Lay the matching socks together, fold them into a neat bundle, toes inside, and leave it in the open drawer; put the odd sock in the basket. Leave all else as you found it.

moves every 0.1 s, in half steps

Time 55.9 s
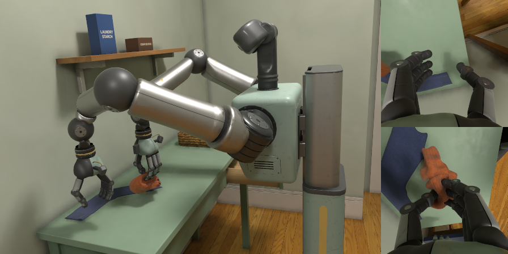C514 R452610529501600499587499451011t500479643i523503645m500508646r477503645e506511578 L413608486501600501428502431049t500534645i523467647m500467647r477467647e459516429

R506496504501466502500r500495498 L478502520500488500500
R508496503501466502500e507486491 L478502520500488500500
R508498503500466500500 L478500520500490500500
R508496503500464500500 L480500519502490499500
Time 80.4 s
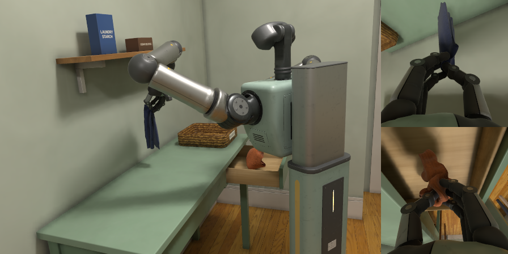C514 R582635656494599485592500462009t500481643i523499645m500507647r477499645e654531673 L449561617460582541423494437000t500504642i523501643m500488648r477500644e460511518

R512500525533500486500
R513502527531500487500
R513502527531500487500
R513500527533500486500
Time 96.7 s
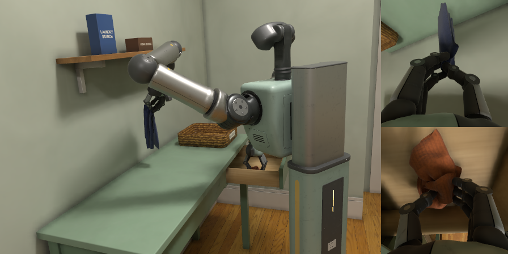C514 R570658637500600500592500462033t500475645i523524647m500525646r477523647e617545677 L449561616460582541423494437000t500504642i523501643m500488648r477500644e460511518

R500476500t500490500i500509500m500508501r500510500e504478498
R503454501t500489500i500510500m500509501r500510500e509460494
R502438504m500507500
R501430508
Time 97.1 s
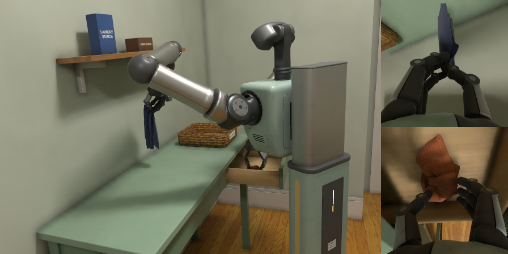C514 R570650638500600500592500462052t500465645i523534647m500534647r477534647e619538676 L449561616460582541423494437000t500504642i523501643m500488648r477500644e460511518

R501422513
R502422514
R502448510
R502482504
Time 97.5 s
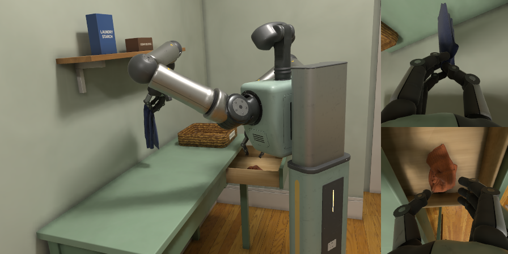C514 R570635640500600500592500462055t500463645i523536647m500536647r477535647e626528674 L449561616460582541423494437000t500504642i523501643m500488648r477500644e460511518

hold
hold
hold
hold
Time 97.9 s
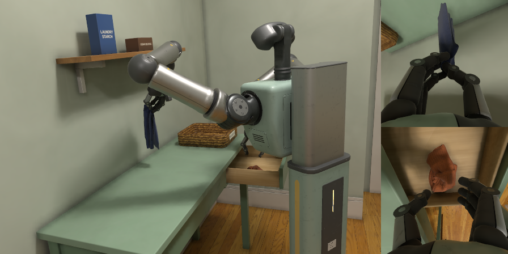C514 R570635641500600500592500462056t500463645i523536647m500536647r477535647e626528674 L449561616460582541423494437000t500504642i523501643m500488648r477500644e460511518

hold
hold
hold
R502502499500514500500
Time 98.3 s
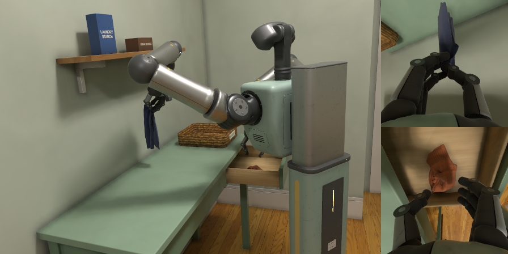C514 R570635641500600500592500462056t500463645i523536647m500536647r477535647e626528674 L449561616460582541423494437000t500504642i523501643m500488648r477500644e460511518

R502506499500530500500
R502508499501536502500e496504500
R502508499501538502500e496504500
R503506497500536500500
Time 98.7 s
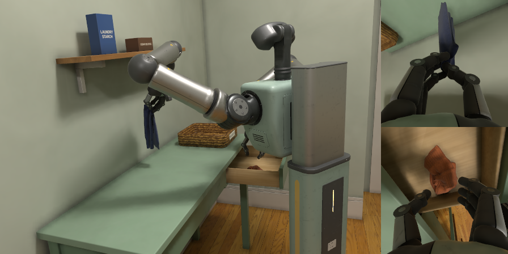C514 R570637640500600500580500440056t500463645i523536647m500536647r477535647e625529675 L449561616460582541423494437000t500504642i523501643m500488648r477500644e460511518

R503506497500536500500
R502506499500536500500
R502508499500536500500
R502508499500536500500
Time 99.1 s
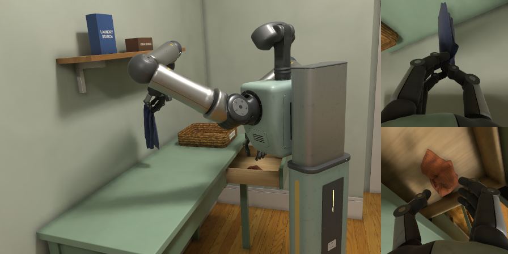C514 R570639640500600500561500420056t500463645i523536647m500536647r477535647e625532675 L449561616460582541423494437000t500504642i523501643m500488648r477500644e460511518

R501508497500536500500
R501508497500536500500
R504506498500536500500
R502506499500536500500
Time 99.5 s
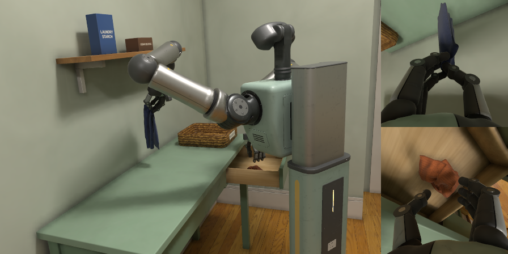C514 R570641640500600500536500407056t500463645i523536647m500536647r477535647e625534676 L449561616460582541423494437000t500504642i523501643m500488648r477500644e460511518

R502508499500536500500e493504499
R501508497500536500500e494504500
R503506497501536502500
R504508498501536502500
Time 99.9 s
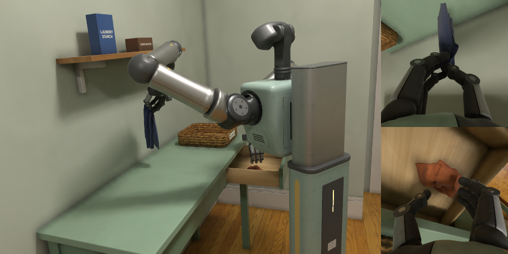C514 R570642640500600500509500400056t500463645i523536647m500536647r477535647e624535676 L449561616460582541423494437000t500504642i523501643m500488648r477500644e460511518

R504508498500534500500
R502508499500534500500
R501510497500532500500
R501518497500520500500
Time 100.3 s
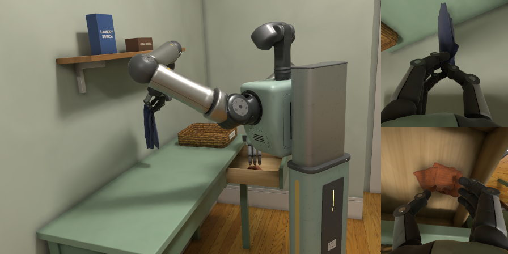C514 R570645640500600500483500401056t500463645i523536647m500536647r477535647e624538677 L449561616460582541423494437000t500504642i523501643m500488648r477500644e460511518

R504526498500510500500
R504532498
R503532497
R501520497
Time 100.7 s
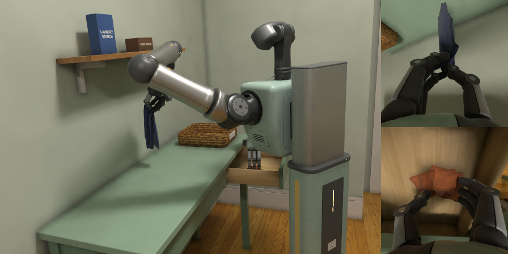C514 R570651639500600500478500402056t500463645i523536647m500536647r477535647e622544678 L449561616460582541423494437000t500504642i523501643m500488648r477500644e460511518

R502506499
hold
hold
hold
hold
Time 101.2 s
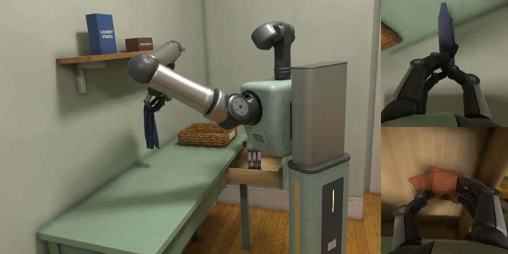C514 R570652639500600500479500402056t500463645i523536647m500536647r477535647e622544678 L449561616460582541423494437000t500504642i523501643m500488648r477500644e460511518

R505500513e509492501
R510498524
R509494529
R510488524
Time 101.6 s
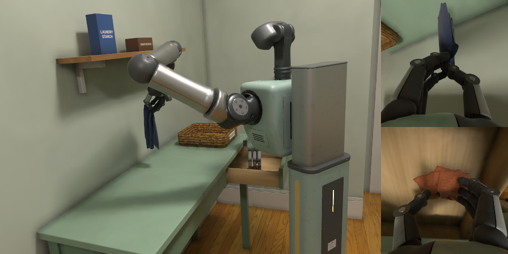C514 R571652643500600500479500402056t500463645i523536647m500536647r477535647e625543678 L449561616460582541423494437000t500504642i523501643m500488648r477500644e460511518

R509482522
R506480521
R505480524
R506482526
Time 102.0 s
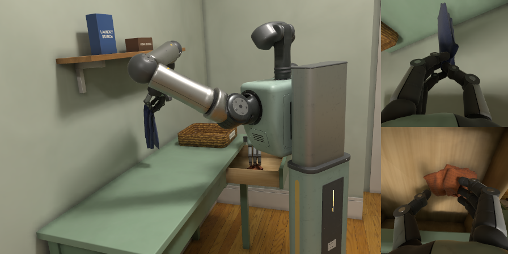C514 R573648649500600500479500402056t500463645i523536647m500536647r477535647e630540678 L449561616460582541423494437000t500504642i523501643m500488648r477500644e460511518

R506488526
R507494527
R509498529
R508500531
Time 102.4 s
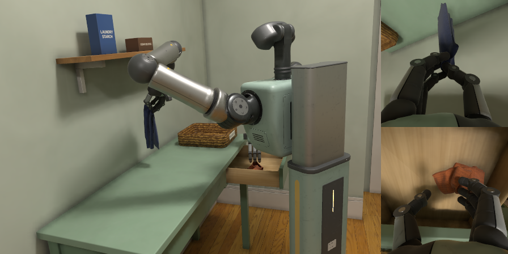C514 R574647655500600500479500402056t500463645i523536647m500536647r477535647e635539678 L449561616460582541423494437000t500504642i523501643m500488648r477500644e460511518

R508506529
R508510525
R508514525
R506514526
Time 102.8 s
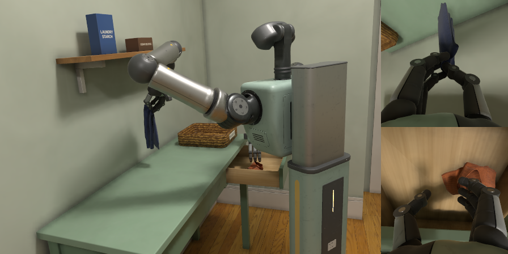C514 R575649661500600500479500402056t500463645i523536647m500536647r477535647e638541678 L449561616460582541423494437000t500504642i523501643m500488648r477500644e460511518

R506514526
R507512523
R506508515
hold
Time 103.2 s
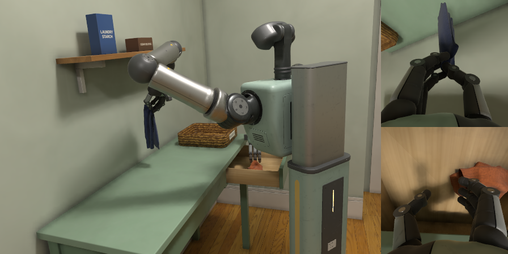C514 R576652666500600500479500402056t500463645i523536647m500536647r477535647e639542678 L449561616460582541423494437000t500504642i523501643m500488648r477500644e460511518

hold
hold
hold
R500496485488500503500
R499496470476500505500
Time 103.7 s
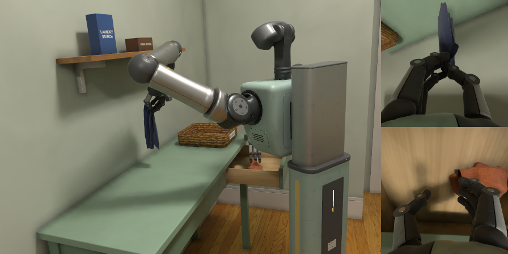C514 R576651665499600496479496402056t500463645i523536647m500536647r477535647e640543678 L449561616460582541423494437000t500504642i523501643m500488648r477500644e460511517

R498498464471500508500
R499498466469500508500
R498504468469500508500e514516498
R499508472470500506500
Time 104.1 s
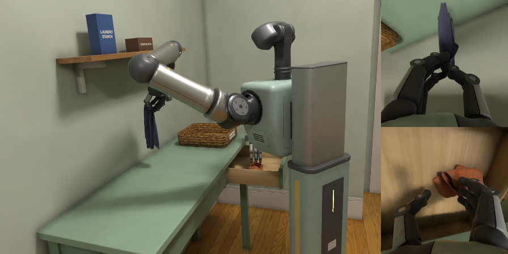C514 R575652657494596474479473406056t500463645i523536647m500536647r477535647e646546678 L449561616460582541423494437000t500504642i523501643m500488648r477500644e460511518

R498510475471500508500
R497514477473500507500
R500516485482500503500
R501518491
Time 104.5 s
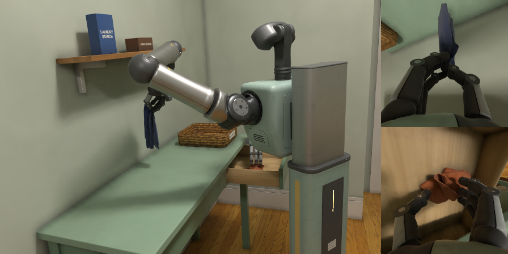C514 R575655652491589456481455413056t500463645i523536647m500536647r477535647e647551678 L449561617460582541423494437000t500504642i523501643m500488648r477500644e460511517

R500518496
R500516496
R498510490
R497502482503500501500
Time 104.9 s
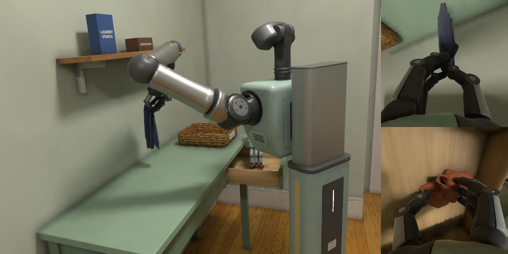C514 R574658651491589456481455413056t500463645i523536647m500536647r477535647e646553679 L449561616460582541423494437000t500504642i523501643m500488648r477500644e460511517

R495498478504500500500
R495498478
R495500476502500499500
R495500478504500498500
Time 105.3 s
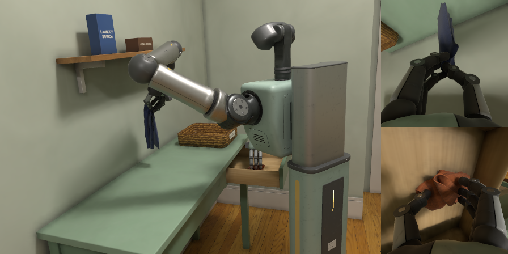C514 R573658647491590458481457412056t500463645i523536647m500536647r477535647e645554679 L449561616460582541423494437000t500504642i523501643m500488648r477500644e460511517

R497500488
R500498496
hold
hold
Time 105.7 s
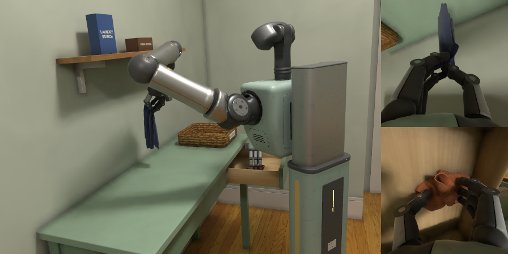C514 R573658645491591459481458411056t500462645i523536647m500536647r477535647e644554679 L449561616460582541423494437000t500504642i523501643m500488648r477500644e460511518

hold
hold
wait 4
R499502498506506500500
R498502496512510497500
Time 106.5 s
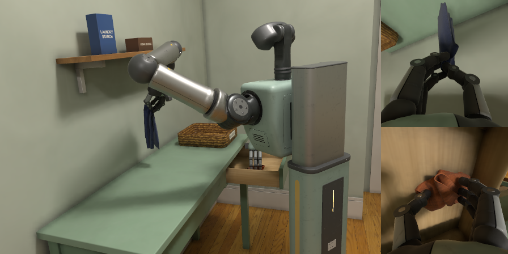C514 R572658645491591461479460411056t500462645i523536647m500536647r477535647e644554679 L449561616460582541423494437000t500504642i523501643m500488648r477500644e460511518

R497502497512516497500
R493500499507520497500
R494500500504522498500
R494500502504524498500
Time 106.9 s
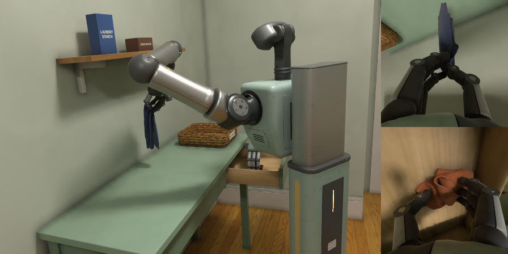C514 R571659645488594468466465413056t500462645i523536647m500536647r477535647e645555679 L449561616460582541423494437000t500504642i523501643m500488648r477500644e460511518

R496500502502524499500e509500501
R496498502502524499500
R494498502502524499500
R494500500503522501500
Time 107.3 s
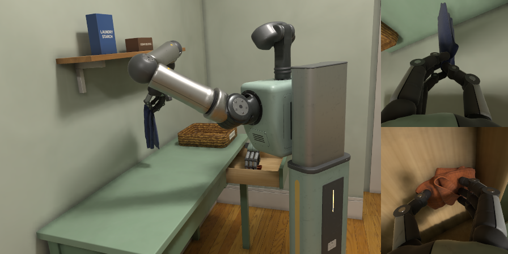C514 R570659646483594472450467420056t500462645i523536647m500536647r477535647e647555678 L449561616460582541423494437000t500504642i523501643m500488648r477500644e460511518

R498500501503514501500
R500500500500504500500
hold
hold
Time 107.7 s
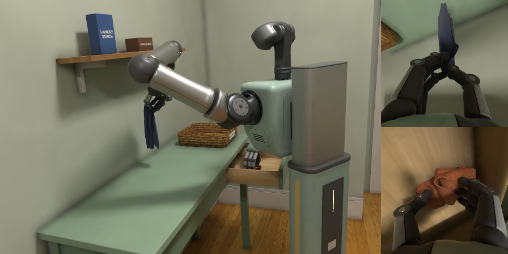C514 R569659646481594473445467423056t500462645i523536647m500536647r477535647e648556678 L449561616460582541423494437000t500504642i523501643m500488648r477500644e460511518

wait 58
Rm500499500
hold
hold
hold
hold
hold
hold
hold
hold
hold
hold
hold
hold
hold
Rm500500501
Rm500501500
Rm500500499
hold
R502494499504500498500
R502482499512500493500m500500501
R502472504519500488500
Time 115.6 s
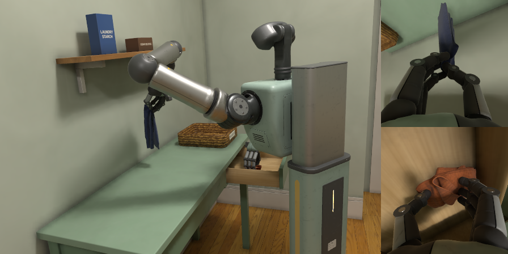C514 R569657646483596477445472422056t500462645i523536647m500536646r477535647e646554679 L449561617460582541423494437000t500504642i523501643m500488648r477500644e460511518

R503470512520496485500
R505472517518494486500
R506476521517492489500
R510480524515492490500
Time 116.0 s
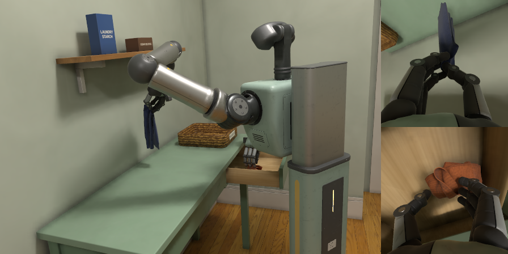C514 R570652650493599491446488417056t500462645i523536647m500536647r477535647e638547679 L449561616460582541423494437000t500504642i523501643m500488648r477500644e460511518

R511484528513492490500
R512488530510492494500e490478497
R513494531509492494500
R513496531507494497500
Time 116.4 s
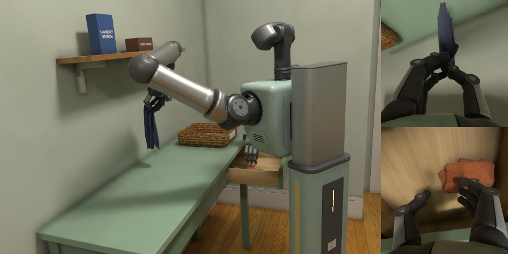C514 R572649656499600498450497413056t500462645i523536647m500536647r477535647e635543678 L449561616460582541423494437000t500504642i523501643m500488648r477500644e460511518

R515500533504494498500
R519504536500492500500
R520502537500492500500
R519498536500494500500
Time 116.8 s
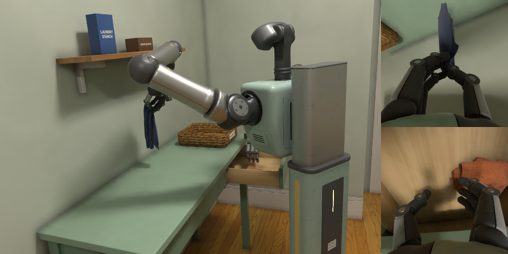C514 R576650665500600500456500410056t500462645i523536647m500536647r477535647e640543678 L449561616460582541423494437000t500504642i523501643m500488648r477500644e460511518

R519494536500494500500
R517494532500494500500
R510496515
hold
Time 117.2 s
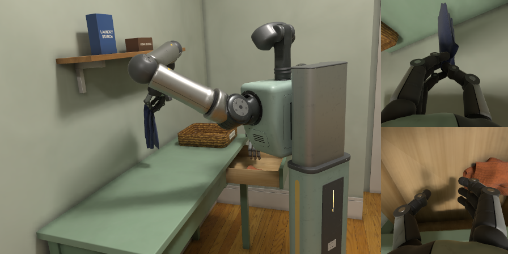C514 R579649671500600500459500409056t500462645i523536647m500536647r477535647e644543678 L449561616460582541423494437000t500504642i523501643m500488648r477500644e460511517

hold
hold
hold
R502462499e502474495 L524498527499504498500
R502424499 L545498557500508496500
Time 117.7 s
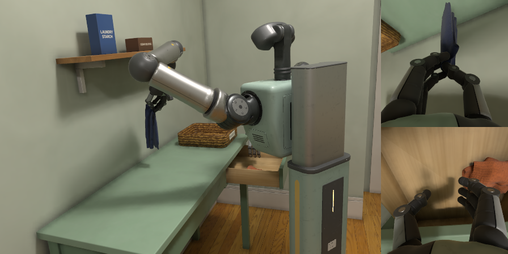C514 R579646671500600500459500409056t500462645i523536647m500536647r477535647e645540677 L451561619461582541422494438000t500504642i523501643m500488648r477500644e461510520

R502410499 L555498571500508496500
R502412499 L554498569501508497500
R500412500e510450483 L553498567503510497500e518476560
R499412498e505434476 L551498566502510495500e519478557
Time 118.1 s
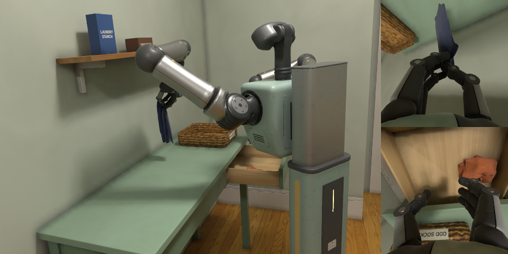C514 R579624672500600500459500409056t500462645i523536647m500536647r477535647e649530674 L464561636467583544417497444000t500504642i523501643m500488648r477500644e464504533

R500410496e507436474 L551498566502508495500e520482561
R501418497e507446475 L551498566502508495500e520486561
R502450499e502466484 L553498567502510495500
Re498486494 L553498567503510497500
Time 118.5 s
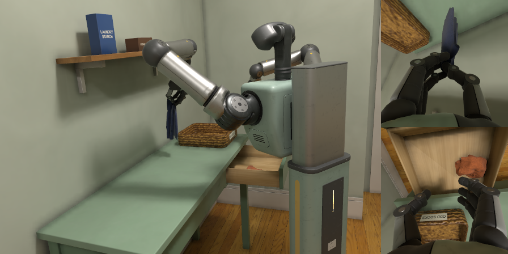C514 R579611671500600500459500409056t500462645i523536647m500536647r477535647e651518669 L475561651473584547414501449000t500504642i523501643m500488648r477500644e469500546

R500498500 L551498568503508497500
L551498568503508497500
L551498566503510497500
L550498564503510497500
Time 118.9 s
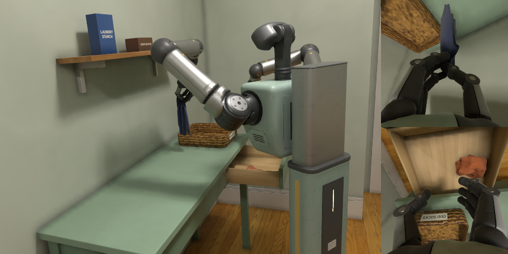C514 R579611672500600500459500409056t500462645i523536647m500536647r477535647e650518669 L486561667478584550411504455000t500504642i523501643m500488648r477500644e475499560

L550498564502510495500e532500558
L551498566502508495500
R501500497 L551498566505508496500
L551498566505510496500
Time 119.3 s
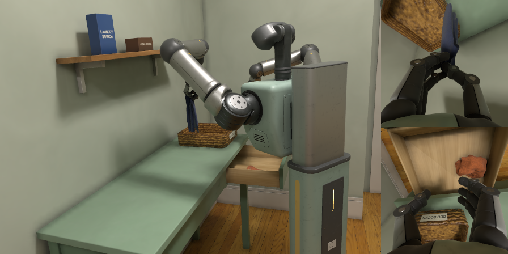C514 R579611671500600500459500409056t500462645i523536647m500536647r477535647e650518669 L498561682485584552408507461000t500504642i523501643m500488648r477500644e482499573

L548498565503510497500
L551500566503508497500
L551498566505508496500e548512554
L551498566505508496500
